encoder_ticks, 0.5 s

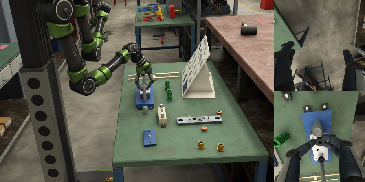R joints -47 6 104 -27 -82 -136, 424 84 91, -4 1 -100, -100 0 4, 15, tips 0 -16 145, 12 15 146, -12 17 147. L joints 74 8 129 -51 -113 -126, 101 620 254, -6 15 -99, -91 39 12, 126, tips 0 75 145, 12 -74 147, -12 -74 147. Torso joints 714. Base. Camera 452 -1563 822, -4 91 -41, 100 1 -6
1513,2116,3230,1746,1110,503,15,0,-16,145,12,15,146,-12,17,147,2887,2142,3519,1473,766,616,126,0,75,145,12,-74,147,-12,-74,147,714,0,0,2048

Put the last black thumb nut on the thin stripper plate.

1517,2108,3217,1749,1140,515,0,0,-3,140,12,5,142,-12,4,142,2887,2142,3519,1473,766,616,126,0,75,145,12,-74,147,-12,-74,147,714,0,0,2048
